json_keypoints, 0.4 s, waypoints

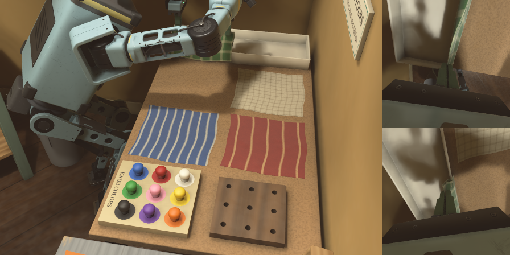R 567 -149 927, 0 -1 -100, -47 -88 1, 2. L 396 -52 927, -1 -3 -100, -49 -87 3, 2. Base. Camera -7 -1461 1730, 23 70 -67, 95 -31 -1
{"right": {"points": [567.1, -148.4, 1047.2, 571.7, -139.7, 927.1, 561.3, -159.2, 927.3]}, "left": {"points": [396.7, -48.8, 1047.0, 390.6, -61.5, 927.4, 401.4, -42.5, 926.8]}, "base": [0.0, 0.0, 0.000]}

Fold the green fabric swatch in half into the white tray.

{"right": {"points": [580.3, -123.6, 1028.1, 583.8, -116.4, 907.7, 571.9, -138.7, 908.7]}, "left": {"points": [409.6, -26.0, 1027.8, 402.3, -40.2, 908.5, 412.0, -22.8, 907.5]}, "base": [-0.1, -0.2, 0.000]}
